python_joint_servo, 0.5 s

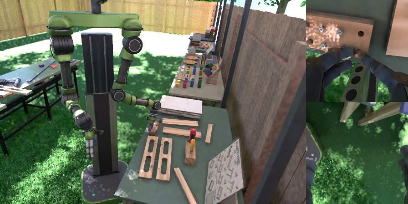R joints -15 -5 106 21 -115 33, 424 -93 989, 33 9 -94, 92 -27 29, 126, tips 0 -75 146, 12 74 147, -12 74 147. L joints 94 -23 95 19 -93 57, 69 389 841, -26 -1 -97, 84 -49 -22, 13, tips 0 16 145, 12 -15 147, -12 -14 146. Torso joints 832. Base. Camera 1468 -78 1867, -84 29 -46, 30 95 6
right.servo_j([-0.257, -0.095, 1.843, 0.365, -2.001, 0.568])
right.gripper.move(0.126)
right.move_thumb(0.000, -0.075, 0.146)
right.move_index(0.012, 0.074, 0.147)
right.move_middle(-0.012, 0.074, 0.147)
left.servo_j([1.637, -0.396, 1.656, 0.328, -1.626, 0.996])
left.gripper.move(0.013)
left.move_thumb(0.000, 0.016, 0.145)
left.move_index(0.012, -0.015, 0.147)
left.move_middle(-0.012, -0.014, 0.146)
torso.move(0.832)
base.move(0.000, 0.000, 0.000)

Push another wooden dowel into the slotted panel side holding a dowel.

right.servo_j([-0.258, -0.095, 1.844, 0.365, -2.001, 0.569])
left.servo_j([1.639, -0.389, 1.633, 0.328, -1.611, 0.990])
left.move_thumb(0.000, 0.016, 0.146)
left.move_index(0.012, -0.015, 0.146)
left.move_middle(-0.012, -0.015, 0.147)
